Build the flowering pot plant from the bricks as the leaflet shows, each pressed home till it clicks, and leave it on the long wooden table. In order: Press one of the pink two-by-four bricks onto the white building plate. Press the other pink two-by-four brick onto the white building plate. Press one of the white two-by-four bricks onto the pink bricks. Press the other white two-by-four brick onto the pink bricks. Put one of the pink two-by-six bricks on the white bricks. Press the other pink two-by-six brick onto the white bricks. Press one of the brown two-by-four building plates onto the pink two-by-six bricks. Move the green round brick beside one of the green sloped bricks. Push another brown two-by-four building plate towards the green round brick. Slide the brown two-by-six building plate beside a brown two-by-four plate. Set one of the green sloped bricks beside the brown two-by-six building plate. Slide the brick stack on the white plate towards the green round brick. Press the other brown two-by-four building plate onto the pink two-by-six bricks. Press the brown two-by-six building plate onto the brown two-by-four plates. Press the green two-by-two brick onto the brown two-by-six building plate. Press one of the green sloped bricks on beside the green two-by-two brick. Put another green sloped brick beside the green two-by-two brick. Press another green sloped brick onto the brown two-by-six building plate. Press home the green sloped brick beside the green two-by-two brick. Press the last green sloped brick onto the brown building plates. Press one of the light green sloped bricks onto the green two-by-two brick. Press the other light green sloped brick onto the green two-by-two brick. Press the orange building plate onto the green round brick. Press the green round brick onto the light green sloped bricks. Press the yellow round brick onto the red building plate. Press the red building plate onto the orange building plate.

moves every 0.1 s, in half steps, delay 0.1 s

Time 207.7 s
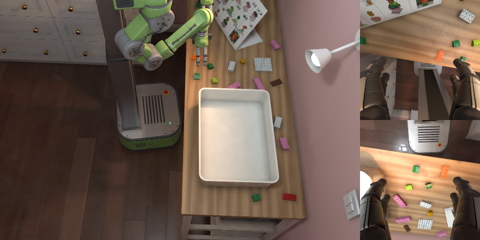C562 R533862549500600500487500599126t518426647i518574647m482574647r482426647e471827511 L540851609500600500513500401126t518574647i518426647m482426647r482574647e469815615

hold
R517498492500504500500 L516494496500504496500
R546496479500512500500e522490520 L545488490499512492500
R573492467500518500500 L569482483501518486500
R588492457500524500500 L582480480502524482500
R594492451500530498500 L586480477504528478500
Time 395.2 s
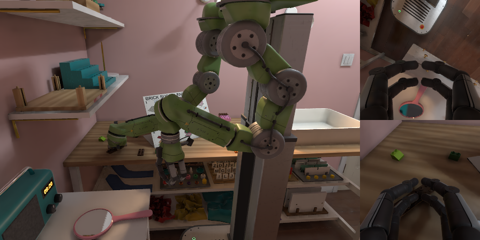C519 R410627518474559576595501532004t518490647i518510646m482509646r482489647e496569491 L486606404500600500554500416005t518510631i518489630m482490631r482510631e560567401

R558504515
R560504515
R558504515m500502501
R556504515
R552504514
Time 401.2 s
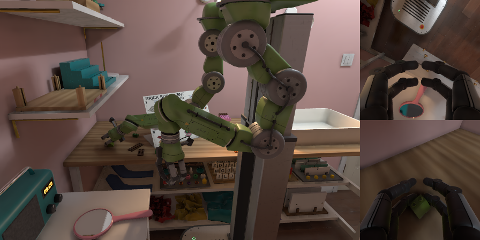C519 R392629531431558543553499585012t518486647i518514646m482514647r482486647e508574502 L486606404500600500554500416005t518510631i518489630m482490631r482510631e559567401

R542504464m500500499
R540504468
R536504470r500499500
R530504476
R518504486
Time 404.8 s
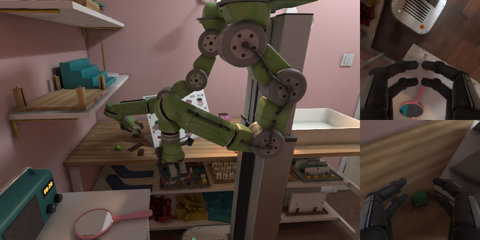C519 R426624561532569565590500455051t518467647i518533646m482533646r482467647e480560509 L486606404500600500554500416005t518510631i518489630m482490631r482510631e559567401

hold
hold
hold
hold
R502498500
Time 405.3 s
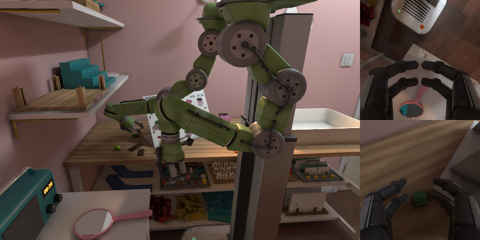C519 R426624561532569565590500455051t518467647i518533646m482533646r482467647e480560509 L486606404500600500554500416005t518510631i518489630m482490631r482510631e560567401

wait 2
R504508498
R504516496t500503500i500497500m500498500r500503500
R504520496t500509500i500492500m500492500r500509500
R502518498500502502500t500512500i500488500m500489500r500512500
R502514498t500502500i500498500m500499500r500502500
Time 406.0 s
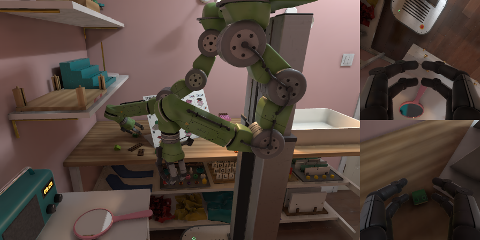C519 R427627561533569565589500455044t518470647i518530647m482530646r482470647e479561509 L486606404500600500554500416005t518510631i518489630m482490631r482510631e560567401

Rt500508498i500488497m500489498r500512497
R500502500t500503500i500498500m500498500r500503500
Rt500504500i500496500m500496500r500504500
Rt500505498i500493498m500490497r500510497
Rt500514494i500480492m500477492r500523491
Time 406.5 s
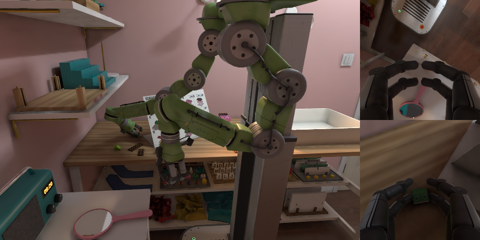C519 R427629561532569565589501455025t518480646i518521646m482524646r482478647e478561509 L486606404500600500554500416005t518510631i518489630m482490631r482510631e560567401

Rt500516493i500476490m500473489r500527488
Rt500509496i500487494m500477491r500523490
Rt500488505i500515507m500498501r500501501
Rt500488505
R504496500m500497501
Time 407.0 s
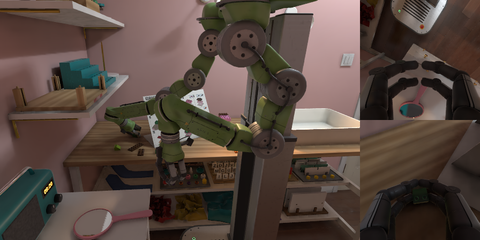C519 R427629561532569565589501455000t518490642i518506641m482522646r482479646e478561509 L486606404500600500554500416005t518510631i518489630m482490631r482510631e560567401

R504492500
R502484500m500496499r500504499
R500476496500496500500m500495499
R502480476500484500500r500505499
R504488454500470500500m500495499
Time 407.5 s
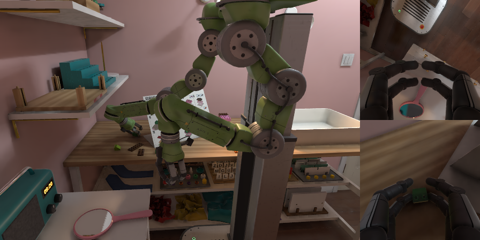C519 R427626560532569565590500456023t518480646i518519647m482522647r482477648e480561508 L486606404500600500554500416005t518510631i518489630m482490631r482510631e560567401

R503494436502460500500m500494499r500506498
R503496424502452500500
R505498414500444500500m500494498r500507498
R505500410500440500500r500507498
R503500406500438500500m500493498
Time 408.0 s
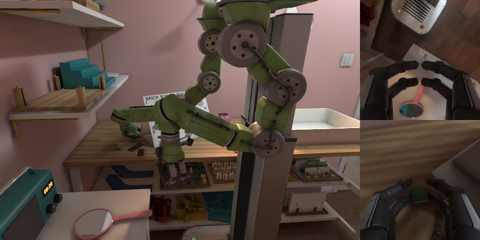C519 R426624543504569572600501493024t518480646i518519647m482522648r482478647e500569500 L486606404500600500554500416005t518510631i518489630m482490631r482510631e560567401

R503500404502436500500m500493498r500508498
R503500404500436500500
R503500408500436500500m500492497r500509497
R501500414500440500500
R501502420500446500500
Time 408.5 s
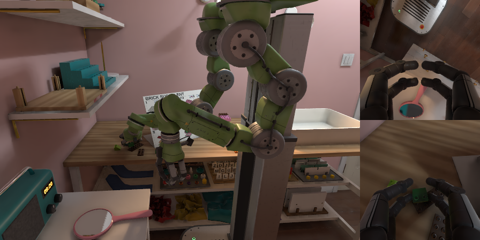C519 R426624518464569563587500549024t518480646i518519647m482522647r482478647e522573499 L486606404500600500554500416005t518510631i518489630m482490631r482510631e559567401

R501506432498454500500m500491497r500509497
R501512444498462500500r500510497
R502518468498476502500
R500518488m500490497
R500516500r500511497
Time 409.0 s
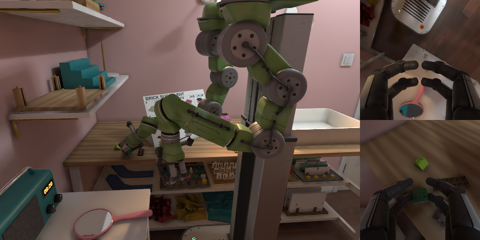C519 R425627501443568546563500578024t518480646i518519647m482522647r482478647e532574502 L486606404500600500554500416005t518510631i518489630m482490631r482510631e559567401

R500512500t500497500i500504499m500493497r500507497
Rt500491500i500510500m500500498r500501498
Rt500488500i500513500m500506498r500495498
Rm500507499r500493498
Rm500508500r500492499
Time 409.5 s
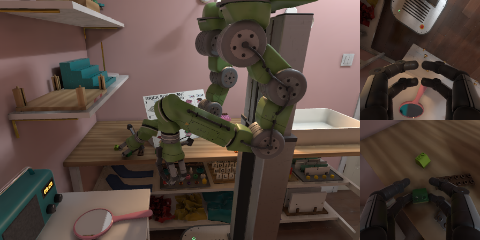C519 R425629501443569545563501578040t518472646i518527647m482524645r482477646e531574502 L486606404500600500554500416005t518510631i518489630m482490631r482510631e559567401

Rm500507501r500493501
Rr500495502
Rm500502501
Rm500501501
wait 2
R502498500
R502496500
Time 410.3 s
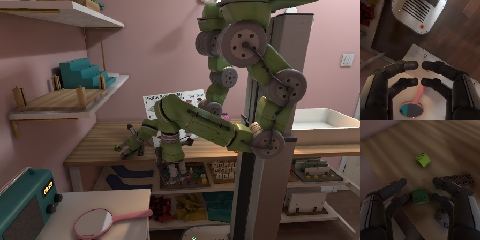C519 R425629501443569545563501578050t518467646i518533647m482533647r482467646e531574502 L486606404500600500554500416005t518510631i518489630m482490631r482510631e559567401

R500490500
R500484500
R502476502
R502472502
R500470500
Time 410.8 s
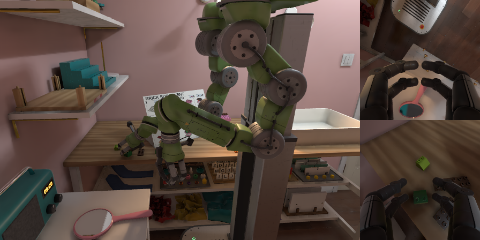C519 R425625501443569545562501578050t518467646i518533647m482533647r482467646e532574502 L486606404500600500554500416005t518510631i518489630m482490631r482510631e559567401

R500472500
R502484500
hold
R500498500
R500498500
hold
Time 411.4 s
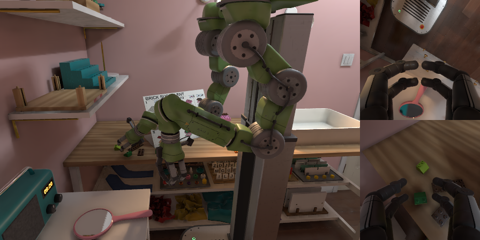C519 R425620501443569545562501578050t518467646i518533647m482533647r482467646e532573502 L486606404500600500554500416005t518510631i518489630m482490631r482510631e559567401

hold
R502510500500490498500m500499500
R502520500502480498500
R504524500502484500500
R502524502500494500500t500502500i500497500m500497500r500503500
R502524502t500508500i500492500m500492500r500508500
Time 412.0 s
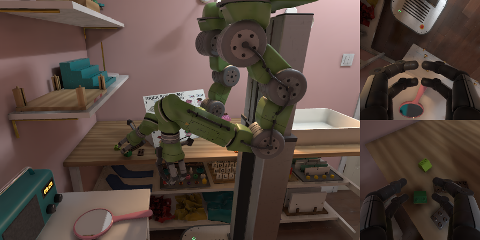C519 R425624501439569540555499584050t518467646i518533647m482532647r482467646e535573503 L486606404500600500554500416005t518510631i518489630m482490631r482510631e559567401

R500520500t500512500i500488500m500488500r500512500
R500514498t500505500i500495500m500496500r500505500
R500508500t500507498i500489497m500488497r500511497
Rt500502500i500498500m500498500r500502500
Rt500504499i500494498m500493498r500506498
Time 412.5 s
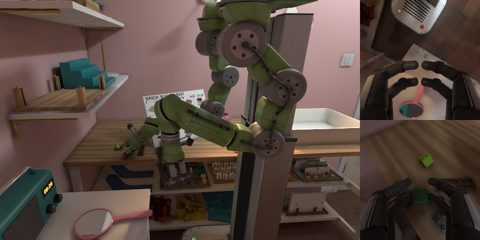C519 R425629501439569540555500584029t518477646i518522646m482523646r482477646e534574503 L486606404500600500554500416005t518510631i518489630m482490631r482510631e559567401

R502500500t500512496i500482494m500479493r500521493
Rt500521491i500470485m500467484r500534484
Rt500518492i500474487m500467484
Rt500490505i500515507m500499501r500502501
hold
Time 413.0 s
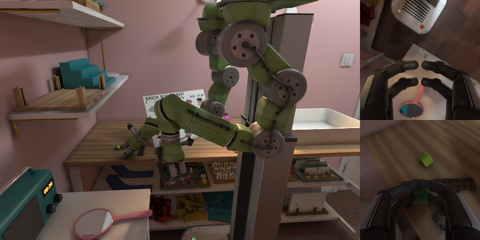C519 R425629501439569540555500584000t518492641i518502639m482521646r482479646e535574503 L486606404500600500554500416005t518510631i518489630m482490631r482510631e559567401

R502498500
R502498500m500496500r500504500
R498496502500496500500
R492494502500484500500t500499500m500495499r500505499
R486494502500472500500r500506499
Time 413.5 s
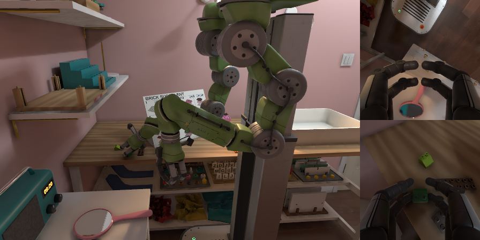C519 R425628501439569539554499584022t518481647i518519647m482522648r482478648e535574503 L486606404500600500554500416005t518510631i518489630m482490631r482510631e559567401

R482496502500462500500m500494498
R480498502498456500500r500506498
R478500502498458502500m500493498r500507498
R482504502500464502500m500493498
R490504502500478502500r500508498
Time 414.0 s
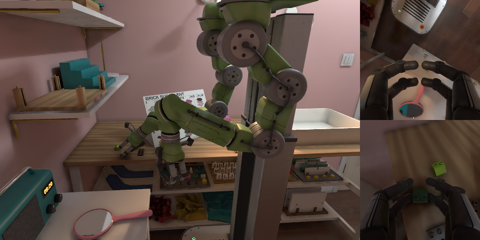C519 R420628501430569517523500597023t518480646i518519647m482522648r482478648e539573502 L487606404500600500554500416005t518510631i518489630m482490631r482510631e559567401

R498504502t500497500i500503500m500495497r500505498
Rt500492500i500509500m500501498r500499498
Rt500488500i500513500m500508498r500492498
Rm500509498r500491498
Rm500509500r500491500
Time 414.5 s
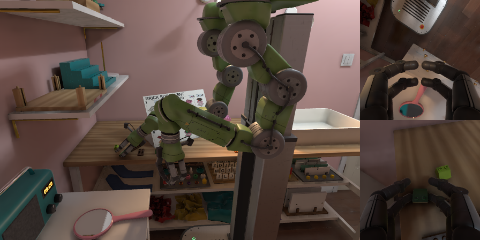C519 R419629501428569510513500599038t518473647i518526647m482524646r482476646e539573502 L486606404500600500554500416005t518510631i518489630m482490631r482510631e559567401

Rm500505501r500495501
hold
hold
R500498500
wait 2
R500498500
R500496500
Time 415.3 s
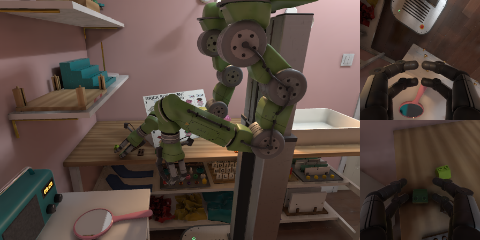C519 R419629501428569510514500599049t518468647i518532647m482533646r482468646e539573502 L486606404500600500554500416005t518510631i518489630m482490631r482510631e559567401

R500490500
R502484500
R502478500
R500472500
R500470500
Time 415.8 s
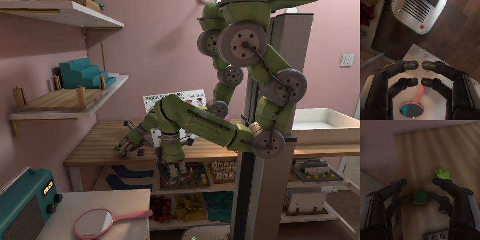C519 R419625501428569510514500599049t518468647i518532647m482533646r482468646e540573502 L486606404500600500554500416005t518510631i518489630m482490631r482510631e559567401

R502472500
R500482500
hold
hold
R502500500
R506498496500500498500t500497500i500503500m500503500r500497500 L504500500500504500500t500503500i500498500m500497500r500503500
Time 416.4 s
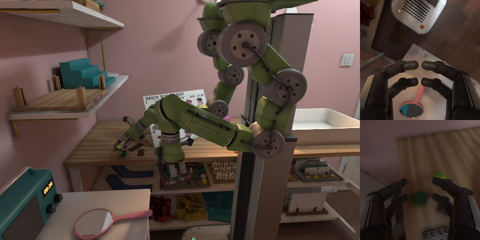C519 R418620501428569510514500599049t518468647i518532647m482533646r482468646e540572502 L486606404500600500554500416005t518510631i518489630m482490631r482510631e559567401

R522486478500498496500t500491500i500508500m500508500r500492500 L516496498500524500500t500509500i500492500m500492500r500508500
R540470458500496494500t500486500i500514500m500514500r500486500 L530492496500548500500i500492500m500492500r500508500
R555458441500492490500t500484500i500517500m500517500r500483500 L538492494500562500500m500494500
R563454431500488486500 L538496496500564500500
R565454429500486484500t500494500m500507500 L536502496500550500500
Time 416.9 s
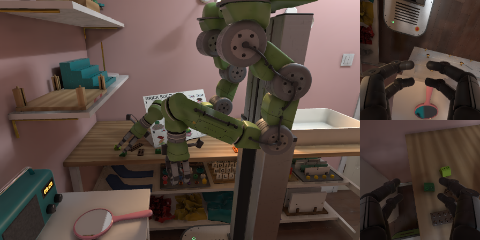C519 R428614491432573507509499600080t518452647i518548647m482548646r482452647e545570504 L493605403500600500521500402021t518519631i518482630m482482631r482518631e565564401

R565456429500486482500 L532508496500534500500
R565460427498488484500 L518506498500518500500
R563466429498490486500
R551486444498492490500
R536502460498494494500
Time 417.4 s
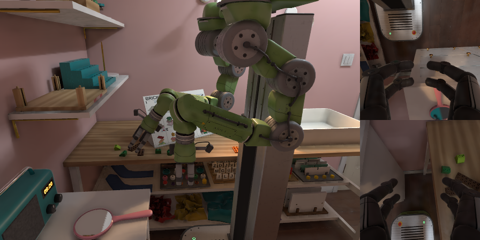C519 R445604472441581500499499600088t518448647i518552647m482552646r482448647e547565511 L498606403500600500499500400022t518519631i518481630m482481631r482518631e572561402

R518506478
hold
R502500500500500498500
hold
hold
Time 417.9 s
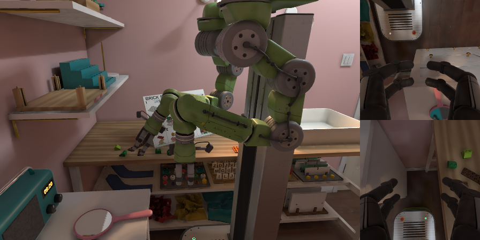C519 R449605468443582499497499600088t518448647i518552647m482552646r482448646e547564513 L498606403500600500499500400022t518519631i518481630m482481631r482518631e572561402

hold
hold
R498500500
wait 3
B497502500
B489507500
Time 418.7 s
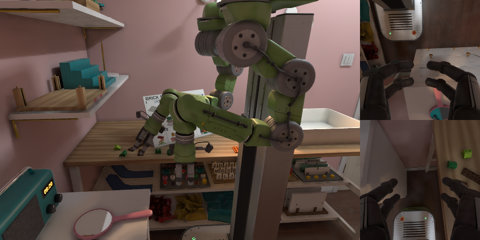C519 R449605468444583499497500600088t518448647i518552647m482552646r482448647e547564513 L498606403500600500499500400022t518519631i518481630m482481631r482518631e573561402

B477514500
B466521500
B457527500
B451531500
L504500496 B448533499
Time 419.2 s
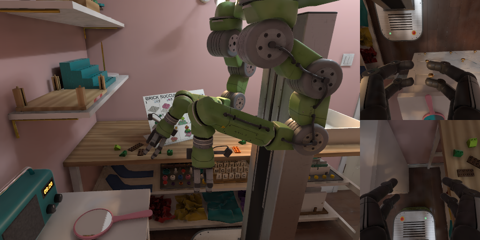C519 R465605459443582499497500600088t518448647i518552647m482552646r482448646e560564505 L514606393500600500499500400022t518519631i518481630m482481631r482518631e587561394

B449532499
B453529500
B459525500
B469520500
B480513500
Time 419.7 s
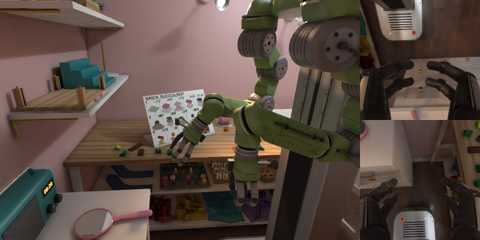C519 R494604443443582499497499600088t518448647i518552647m482552646r482448646e590564488 L542606377500600500499500400022t518519631i518481630m482481631r482518631e616561377

R492504504 B491505499
B499500496
B502499490
B501499483
B500499476
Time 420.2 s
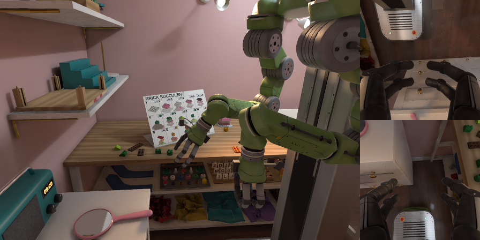C519 R494605445444583500499500600088t518448647i518552647m482552646r482448647e593564487 L542606378500600500497500400022t518519631i518481630m482481631r482518631e617562376

B501499469
B501499462
B501499456
B501498450
B502498445
